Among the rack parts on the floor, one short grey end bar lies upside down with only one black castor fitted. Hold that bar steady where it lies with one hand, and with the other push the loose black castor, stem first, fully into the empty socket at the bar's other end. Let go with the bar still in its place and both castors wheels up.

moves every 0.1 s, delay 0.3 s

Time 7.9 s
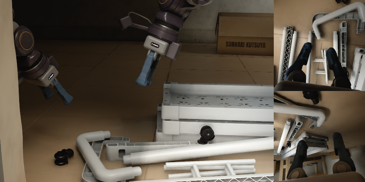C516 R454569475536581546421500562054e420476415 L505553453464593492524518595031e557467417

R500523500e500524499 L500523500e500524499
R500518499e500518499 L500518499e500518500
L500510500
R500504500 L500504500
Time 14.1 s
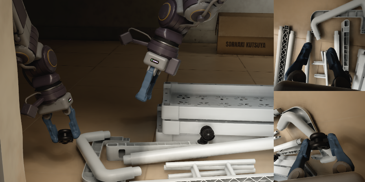C516 R461586457528596497404528508034e441488416 L505562453464593492524518595031e557475417

R502495494
hold
hold
hold
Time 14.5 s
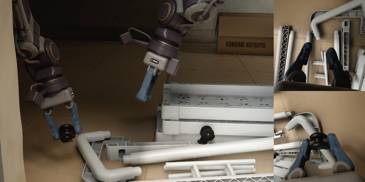C516 R462583453529595485404529496034e444488416 L505562454464593492524518595031e557475417

hold
B499501497
B495505488
B490510474
B486515461
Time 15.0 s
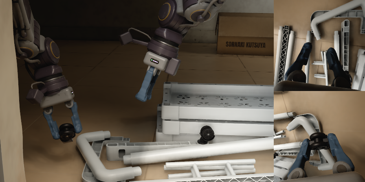C516 R463583453529594484404529495034e445488416 L505562453464593492525518595031e557475417

B482519449
B478523439
B475526431
R501500500 B474529427
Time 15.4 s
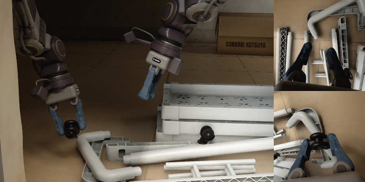C516 R466583462527594482404529506034e444488427 L507562458463593496535518592031e556475416

B473530424
B473530424
B474528427
R500500499 B476526433
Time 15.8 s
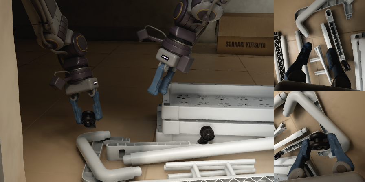C516 R475583480522594476408529526034e447488450 L515562467463593504553518583031e554475416

B479523440
B483519450
B486514462
B491509475
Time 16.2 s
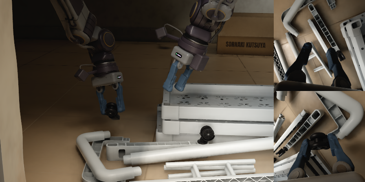C516 R488583495517594472415529544034e454488471 L525562474464593511569518570031e551475416

B496504488
hold
hold
hold
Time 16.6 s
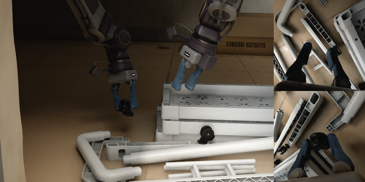C516 R494583500515594471419529551034e457488479 L529562476465593514575518564031e551475416

hold
hold
Re496501503
Re487502511
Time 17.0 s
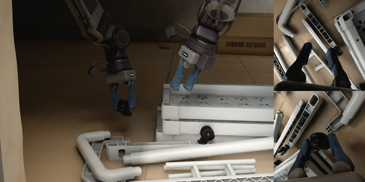C516 R493583499515594471419529551034e457488479 L528562475465593514575518564031e550475415

Re477504519
Re472505527
Re473505529
R499500499498499501500 L498502501501497501500
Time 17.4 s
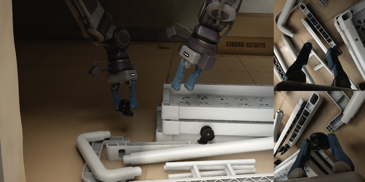C516 R494583499515595471419528551034e454488482 L528562475465593514575518564031e550475415

R498500495495497502500 L496504501502494501500
R498500491492494505500 L493507501503489502500
R498500488489492507500e512505499 L490510502505484503500
R497500486486490509500e517507498 L487513503506480504500
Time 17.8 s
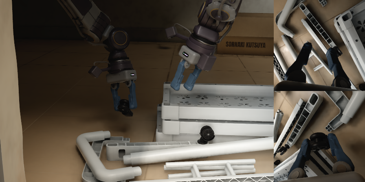C516 R493583499514594470418528550034e448490488 L527562476465592514573518566031e551475416

R496500485484489510500 L486515504507478505500
R496500485483488511500 L485515505508477505500
R496499483483488511500 L485515504508476505500
R497499483483488511500 L484515503508476505500
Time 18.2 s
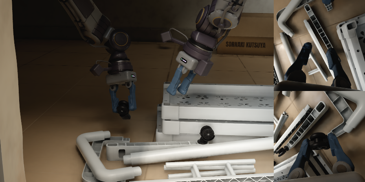C516 R492583495510590458411527537034e453492488 L524566477459590512558516580031e554480419

R496499482483488511500 L485515503507476505500
R497499483484488511500 L485515503507476505500
R496499483484488511500 L485515504507476505500
R497501483484488511500 L485516504507476505500
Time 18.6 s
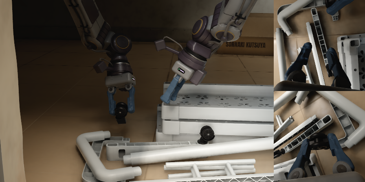C516 R491583490507582443404522520034e461494487 L519571478451587508535511593031e557487424

R497503482483488510500 L485517504507477505500
R497506482483489510500 L485521504506480505500
R497509482485489509500 L485525504505484504500
R497509486488491508500 L486530504
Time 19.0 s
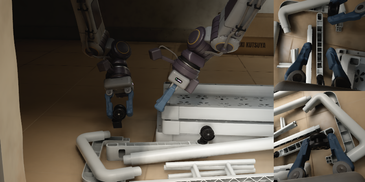C516 R490584484506571430401512504034e467496490 L514576479446584501508505600031e560493432

R497507489491493506500 L487533504502494501500
R498504494 L490529503
L493522502
L496513501500500500500
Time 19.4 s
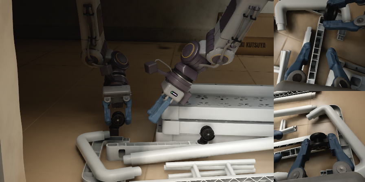C516 R489586479508561422400504493034e470498494 L510584480443582497495500600031e561496440

hold
R501500499
hold
hold
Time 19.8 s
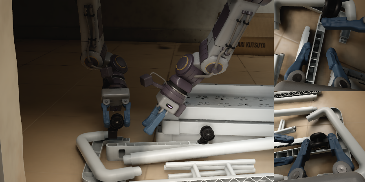C516 R489587478509559420400501490034e470499497 L507591481443582496493500600031e559499448

R500500500
hold
Le509502504
L500500500e518505508
Le525506513
Le527506516
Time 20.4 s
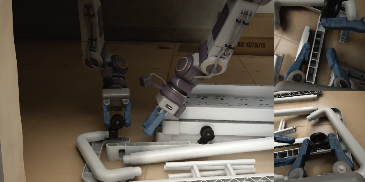C516 R489587478509559420400501490034e470499497 L507591481443582496494500600031e559499449

Le527505518
Le526505520
Le524504522
Le521502524
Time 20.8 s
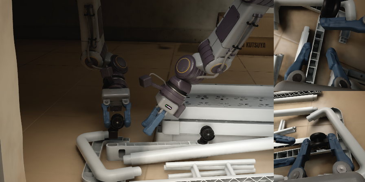C516 R489587478509559420400502490034e470499497 L507591481443582497494500600031e565500452

Le519501526
Le516500527
L501501499e512499525
R499501500 L500504499e505499519
